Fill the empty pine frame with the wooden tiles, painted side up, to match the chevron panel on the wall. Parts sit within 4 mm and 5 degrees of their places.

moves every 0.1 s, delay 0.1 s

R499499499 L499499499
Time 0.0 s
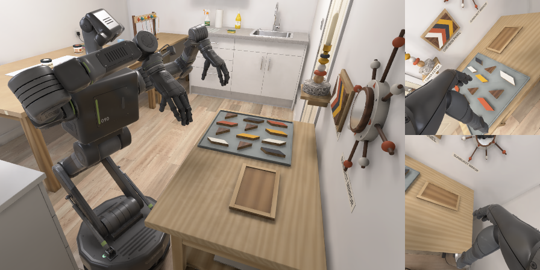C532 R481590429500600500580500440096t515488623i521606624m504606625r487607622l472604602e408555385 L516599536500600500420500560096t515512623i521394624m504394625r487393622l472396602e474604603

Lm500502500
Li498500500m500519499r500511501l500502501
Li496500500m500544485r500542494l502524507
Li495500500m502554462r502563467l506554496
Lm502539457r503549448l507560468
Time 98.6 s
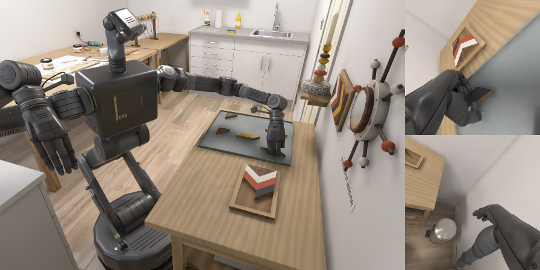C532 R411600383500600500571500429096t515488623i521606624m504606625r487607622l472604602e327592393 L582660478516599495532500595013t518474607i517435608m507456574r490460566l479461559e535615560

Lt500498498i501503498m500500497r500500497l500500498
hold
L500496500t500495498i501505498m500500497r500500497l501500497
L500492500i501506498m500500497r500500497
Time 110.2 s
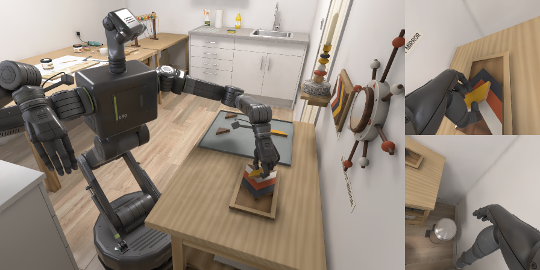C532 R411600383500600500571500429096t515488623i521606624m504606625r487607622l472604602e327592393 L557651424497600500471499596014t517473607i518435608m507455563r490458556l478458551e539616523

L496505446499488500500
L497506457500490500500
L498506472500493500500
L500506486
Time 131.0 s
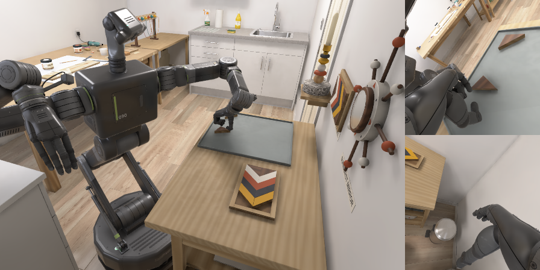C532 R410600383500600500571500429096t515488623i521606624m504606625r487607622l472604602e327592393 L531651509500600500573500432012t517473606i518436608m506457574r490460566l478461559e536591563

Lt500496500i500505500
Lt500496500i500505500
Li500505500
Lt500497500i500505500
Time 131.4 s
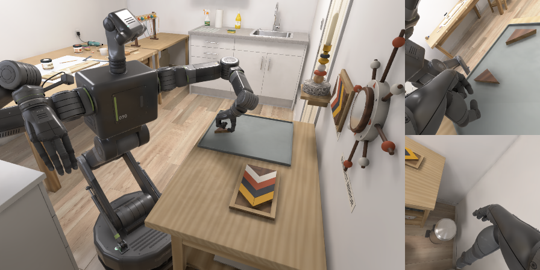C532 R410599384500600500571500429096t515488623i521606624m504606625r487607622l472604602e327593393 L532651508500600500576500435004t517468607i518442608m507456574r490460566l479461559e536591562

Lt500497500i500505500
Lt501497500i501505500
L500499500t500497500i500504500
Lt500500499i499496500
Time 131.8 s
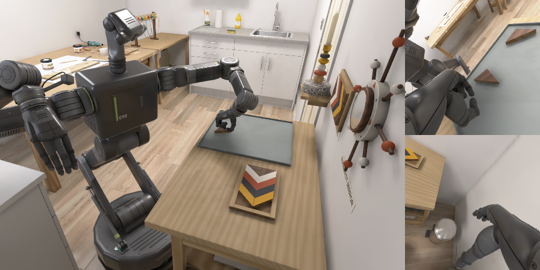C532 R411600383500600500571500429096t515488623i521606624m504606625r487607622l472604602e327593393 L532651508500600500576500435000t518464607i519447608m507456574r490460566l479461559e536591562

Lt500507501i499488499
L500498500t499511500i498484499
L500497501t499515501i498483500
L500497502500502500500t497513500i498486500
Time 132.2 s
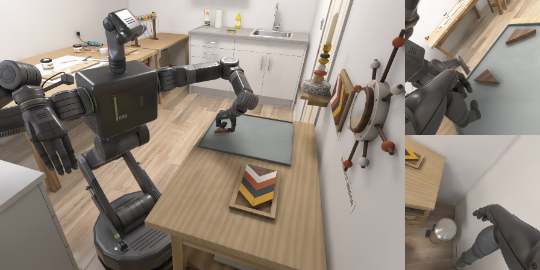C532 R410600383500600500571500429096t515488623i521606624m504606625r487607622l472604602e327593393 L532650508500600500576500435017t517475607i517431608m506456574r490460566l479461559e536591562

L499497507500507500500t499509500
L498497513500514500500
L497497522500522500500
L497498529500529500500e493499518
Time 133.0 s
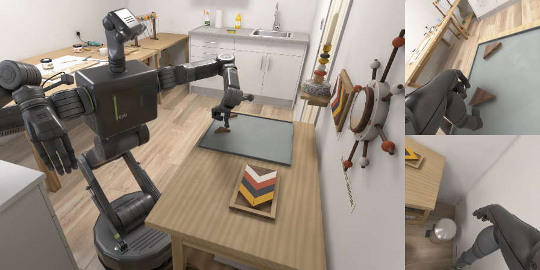C532 R410600384500600500571500429096t515488623i521606624m504606625r487607622l472604602e326592393 L529652524500600500526500403030t516484607i516422607m506456574r490460566l479461559e532590573

L499518509500511500500
L500518505
L500515501
L500511500
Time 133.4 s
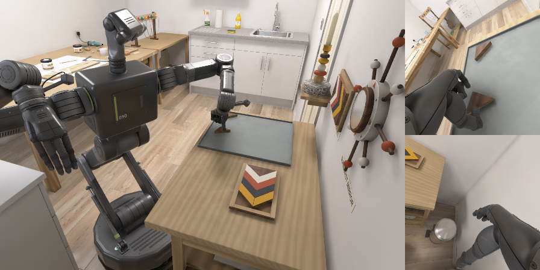C532 R410599384500600500571500429096t515488623i521606624m504606625r487607622l472604602e327593393 L529659527500600500516500401030t516484607i516422607m506456574r490460566l479461559e531592574

L500506500
hold
R500499500
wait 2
Lt501496499i501504500
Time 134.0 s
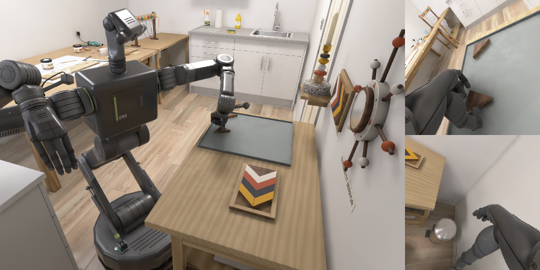C532 R410599384500600500571500429096t515488623i521606624m504606625r487607622l472604602e327593393 L529660527500600500516500401030t516484607i516422607m506456574r490460566l479461559e531592574

L501499499t501495499i501505500
Li501505500
Lt500497500i500505500
Lt500498500i500505500
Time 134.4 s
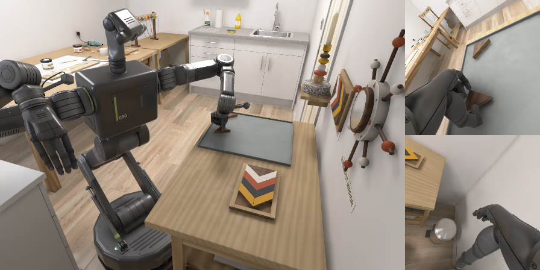C532 R410599384500600500571500429096t515488623i521606624m504606625r487607622l472604602e327593393 L529660527500600500516500401023t517480606i517428608m506456574r490460566l479461559e531592573

Lt500501500i500501499r500500499
Lt500498499i501503498m500500498r500500498l500500498
Lt500496499i501504498m500500497r500500497l501500497
Lm500500497r500500497
Lt500496499i500506499m500500497r500500497l501499497
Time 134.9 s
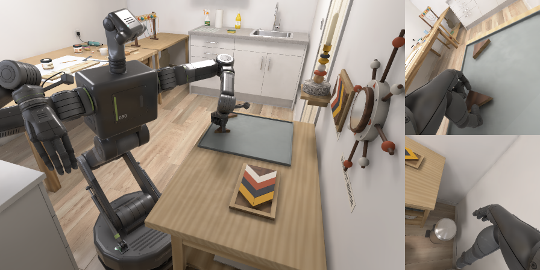C532 R410599384500600500571500429096t515488623i521606624m504606625r487607622l472604602e327593393 L529660527500600500516500401023t517480606i517428607m506456572r490460564l479461557e531592573

Lm500500497r500500497
Lm500500497r500500497l500500498
Li501506498m500500497r500500497l500500498
hold
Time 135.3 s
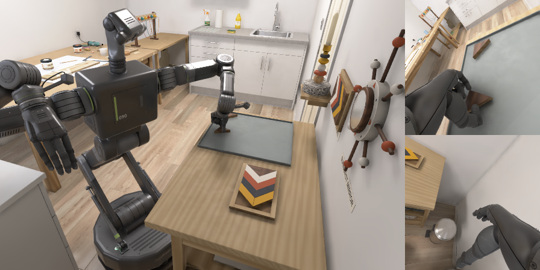C532 R410599384500600500571500429096t515488623i521606624m504606625r487607622l472604602e327593393 L529660527500600500516500401023t517480607i517428608m507456568r491460560l479460554e531592573

L500497500m500500497r499499497l500499498
L500493500
L500487499m500500497
L501483497500498500500m500499498r500499499l500499499
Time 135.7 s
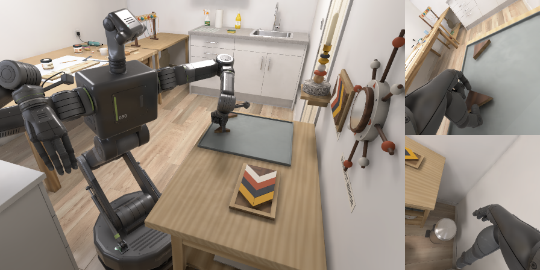C532 R410599384500600500571500429096t515488623i521606624m504606625r487607622l472604602e327593393 L529659527500600500516500401023t517480607i517428608m507456565r490459557l479459552e531592574

L502481490500492500500
L504482480500485500500
L506487467501476500500r500499499
L508493456500468500500e515485460
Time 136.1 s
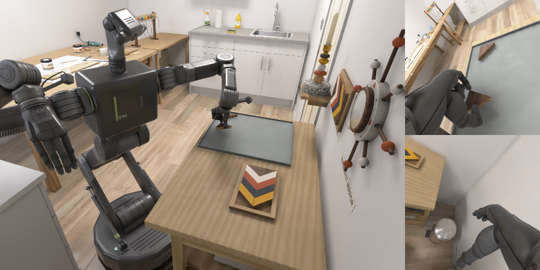C532 R410599384500600500571500429096t515488623i521606624m504606625r487607622l472604602e327593393 L530652521500600500530500405023t517480607i517428608m507455563r490458557l478459551e534588568

L509497449500463500500e513486457
L510499447500461500500e510490459
L510500447500460500500e508496461
L510500447499460499500e506499465
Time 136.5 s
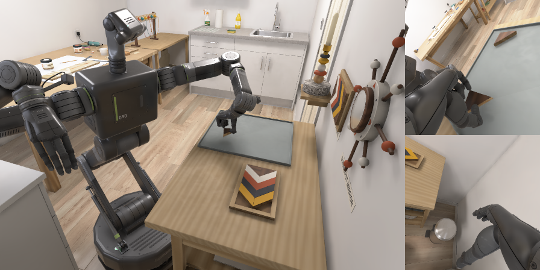C532 R410600383500600500571500429096t515488623i521606624m504606625r487607622l472604602e327593393 L534651502500600501572501431023t517480607i517428608m507455563r490458556l478459551e539584551

L510499446499460499500e504500469
L510500446499460500500e503501471
L510500447499460500500e502502474
L510500448499460500500e501502478
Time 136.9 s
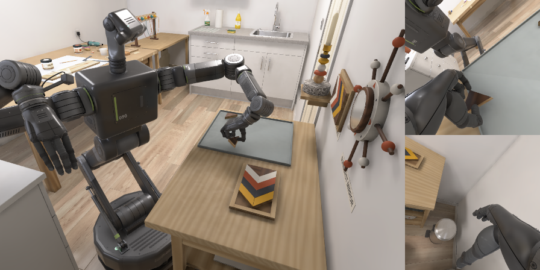C532 R411599383500600500571500429096t515488623i521606624m504606625r487607622l472604602e327593393 L539651480500600501598501478023t517480607i517428608m507455563r490458556l478459551e540584539

L510499448499460499500e500501481
L510499447499459499500e501508483
L509500447499459499500
L510500448499460500500
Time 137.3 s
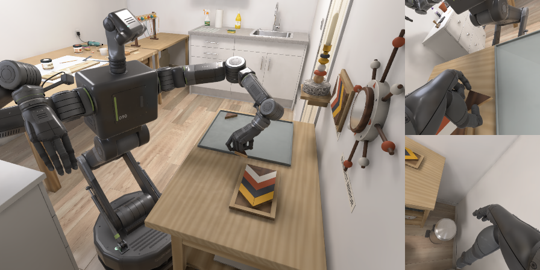C532 R411599383500600500571500429096t515488623i521606624m504606625r487607622l472604602e327593393 L544651459499600501595500532023t517480607i517428608m507455563r490458556l478459551e541587531

L510499447499460499500
L510499448499460499500
L509500449499460499500
L510500450499461499500
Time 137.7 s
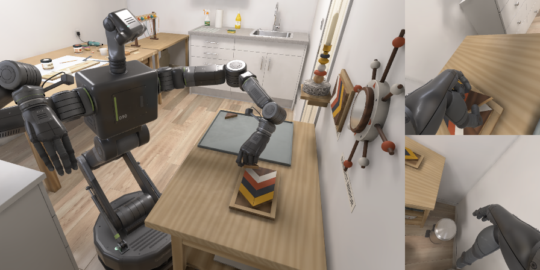C532 R411600383500600500571500429096t515488623i521606624m504606625r487607622l472604602e327593393 L548651438499600501564500577023t517480607i517428608m507455563r490458556l478459551e540587523

L509499453499464499500
L509499454499465499500
L508499458500468499500
L508500461500470499500
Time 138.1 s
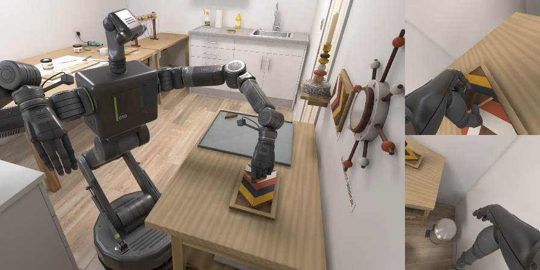C532 R411600383500600500571500429096t515488623i521606624m504606625r487607622l472604602e327593393 L553651419498600501520500598023t517480607i517428608m507455563r490458556l478459551e537583512

L508501464499472499500e486492468
L507502467499473499500e486497469
L507503468500474499500e484501468
L507504468500474499500e482505465
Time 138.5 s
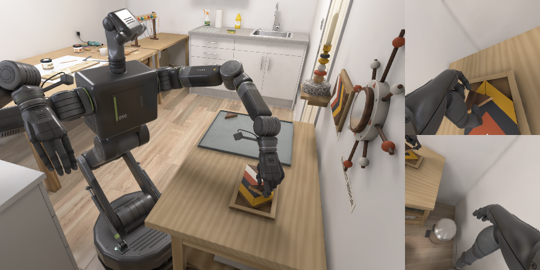C532 R410600383500600500571500429096t515488623i521606624m504606625r487607622l472604602e327593393 L556651405498600500482499598023t517480607i517428608m507455563r490458556l478459551e532581499

L506505474500479499500e484508471
L504504482500486499500e488509480
L502505492500493499500e494509489
L501503498499497499500e499506496
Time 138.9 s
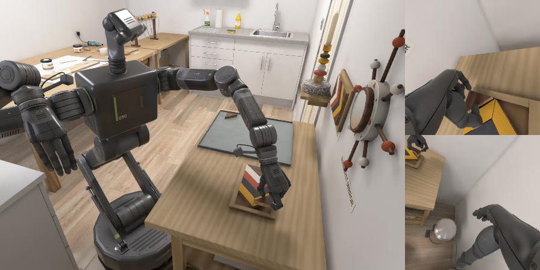C532 R410600383500600500571500429096t515488623i521606624m504606625r487607622l472604602e327593393 L558654395498600500458499591023t517480607i517428608m507455563r490458556l478459551e528585489

hold
hold
hold
hold
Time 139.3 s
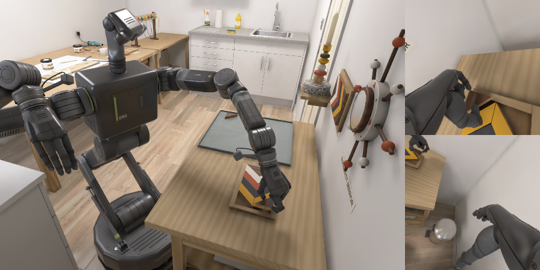C532 R410600383500600500571500429096t515488623i521606624m504606625r487607622l472604602e327593393 L558655394499600500456500590023t517480607i517428608m507455563r490458556l478459551e528585490

hold
hold
L500498503
hold
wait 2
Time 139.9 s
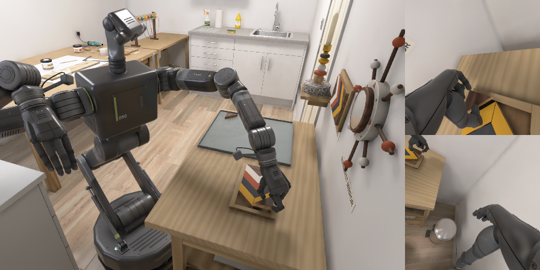C532 R410600383500600500571500429096t515488623i521606624m504606625r487607622l472604602e327593393 L558654395499600499456500590023t517480607i517428608m507455563r490458556l478459551e528585490

L500503502
L500507502501499500500
L500507504
L499504505500500500500
L498502505
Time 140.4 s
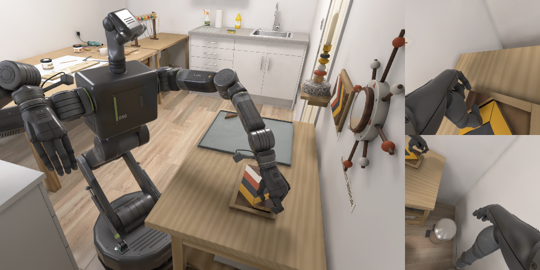C532 R410600383500600500571500429096t515488623i521606624m504606625r487607622l472604602e327593393 L558657395499600501456499590023t517480607i517428608m507455563r490458556l478459551e528586490

L499502503
L499502502
L500502501
L500501501
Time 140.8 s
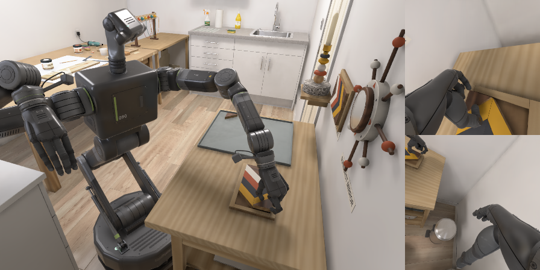C532 R410600383500600500571500429096t515488623i521606624m504606625r487607622l472604602e327593393 L558658396499600500456499590023t517480607i517428608m507455563r490458556l478459551e529586491

L500501501
L500500501
hold
hold
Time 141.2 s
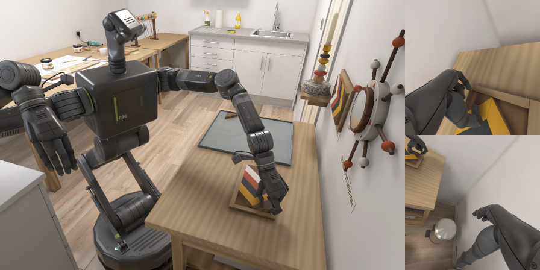C532 R410600383500600500571500429096t515488623i521606624m504606625r487607622l472604602e327593393 L558659396499600500456499590023t517480607i517428608m507455563r490458556l478459551e529587491

hold
Li501504499r500499500
L500500501t500499500i500501500r500499500
Lt500501500i500499500r500501500
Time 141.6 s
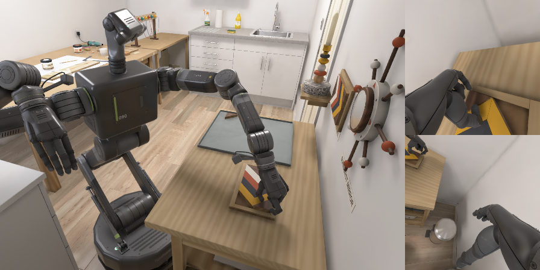C532 R410600383500600500571500429096t515488623i521606624m504606625r487607622l472604602e327593393 L558659396499600500456499590023t517480607i517428608m507455563r490457556l478459551e529587490

L500498501t500502500r500501500
L500494501t500503500i500498500
L500490502t499504500i499495499m500501505r500500503l500501501
L500485503m500502507r500501504l500502505
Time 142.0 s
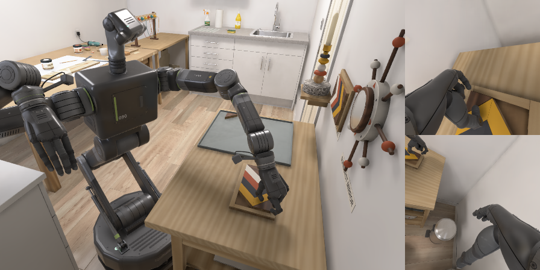C532 R410600383500600500571500429096t515488623i521606624m504606625r487607622l472604602e327593393 L558658396499600500456499590027t516483607i516425608m507456564r490458557l478459551e529586491

L500481507m500501507r500501507l500501504
L499479517i500499500m500500506l500501503
L499481530r500501504l500500502e514482531
L498487546r500500502e521487546
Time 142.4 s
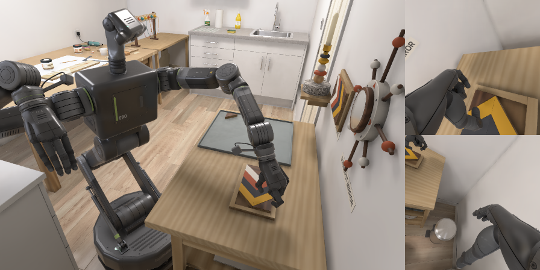C532 R410600383500600500571500429096t515488623i521606624m504606625r487607622l472604602e327592393 L557650402499600500456500590030t516484607i516422607m507457573r490460564l478461556e531580498

L498493558m500500501r500500502l501500502e522489556
L497497566e521495565
L497499568l500500502e517499568
L496500569l500500502
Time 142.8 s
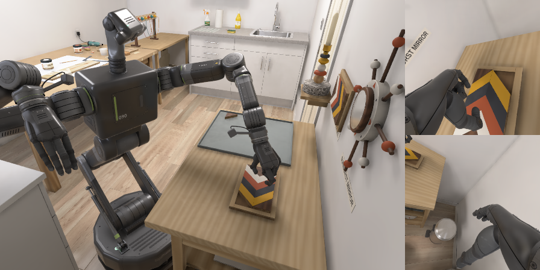C532 R411600383500600500571500429096t515488623i521606624m504606625r487607622l472604602e327592393 L555649426499600500456500590030t516484607i516422607m507457574r490460566l479461558e538577523

L496500569e507509570
L496499569e501514571
L497499569e496518570
L497500570e488517571
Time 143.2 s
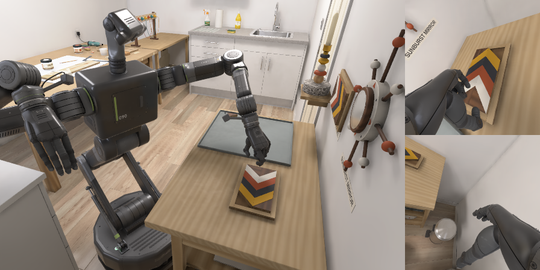C532 R411600383500600500571500429096t515488623i521606624m504606625r487607622l472604602e327593393 L553649453499600499456500590030t516484607i516422607m506457574r490460566l479461560e538582551

L497499569e482520571
L496502569e477530569
L497500569
L498501568
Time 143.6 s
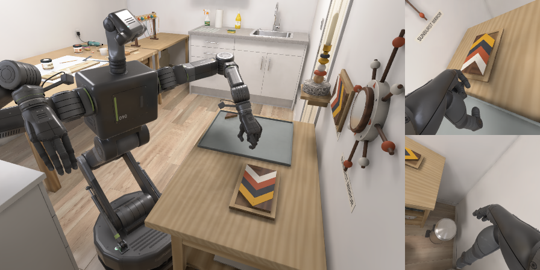C532 R410599384500600500571500429096t515488623i521606624m504606625r487607622l472604602e327593393 L550649479500600499456501590030t516484607i516422607m506457574r490460566l479461560e528592579

L498500569
L497500569
L497500569
L497501569501501500500
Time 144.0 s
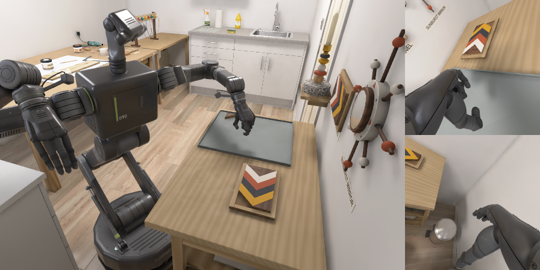C532 R410599384500600500571500429096t515488623i521606624m504606625r487607622l472604602e327593393 L548648506500600499456501590030t516484607i516422607m506457574r490460566l479461560e508608600

L497501568
L497501569e443527524
L498500569e447524517
L498500568e451520512
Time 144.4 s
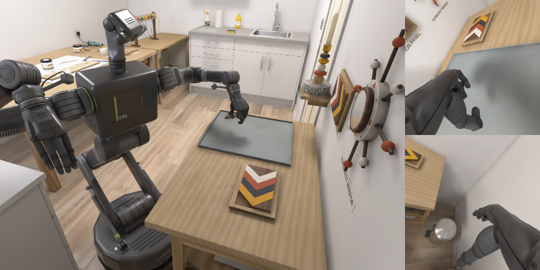C532 R410599384500600500571500429096t515488623i521606624m504606625r487607622l472604602e327593393 L546649533500600499456501590030t516484607i516422607m506457574r490460566l479461560e484619609

L498500567e456514509
L498503564e462510506
L499507560e468508504
L499512546e476506502
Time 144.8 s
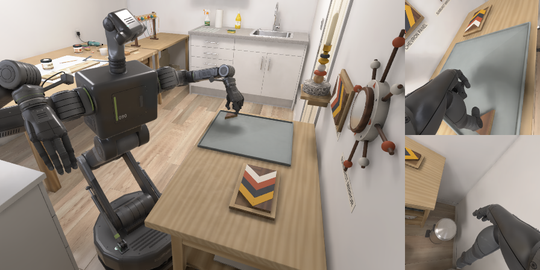C532 R410599384500600500571500429096t515488623i521606624m504606625r487607622l472604602e327593393 L543650559500600499456501590030t516484607i516422607m506457574r490460566l479461560e468624611

L499517531e483507500
L500519516501500500500
L501519506
L501515501
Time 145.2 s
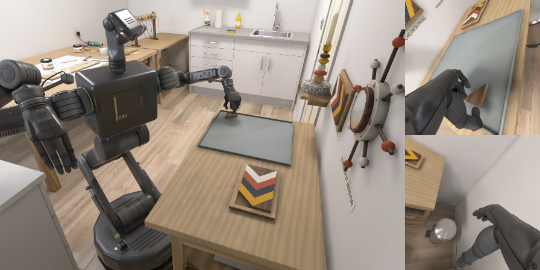C532 R410599384500600500571500429096t515488623i521606624m504606625r487607622l472604602e327593393 L543657567500600500456500590030t516484607i516422607m507457574r490460566l479461560e464626610

L500511499
hold
hold
hold
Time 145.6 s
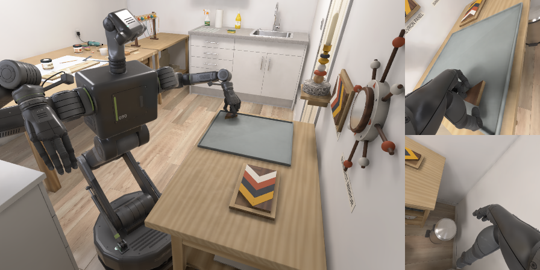C532 R410599384500600500571500429096t515488623i521606624m504606625r487607622l472604602e327593393 L543660567500600500456500590030t516484607i516422607m506457574r490460566l479461560e463627610

hold
hold
L501500499
L501500498
L501500497
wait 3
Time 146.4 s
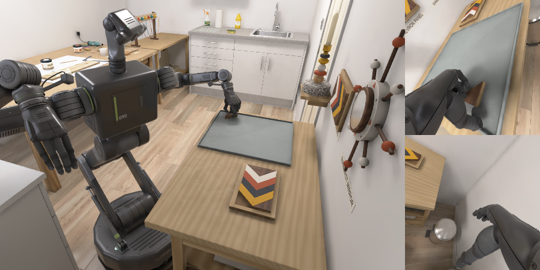C532 R410599384500600500571500429096t515488623i521606624m504606625r487607622l472604602e327593393 L543660567500600500456500590030t516484607i516422607m506457574r490460566l479461560e463627610

Lt501496499i501504500
L501500500t501495499
Li501505500
Lt500496500i500505500
Li500505500
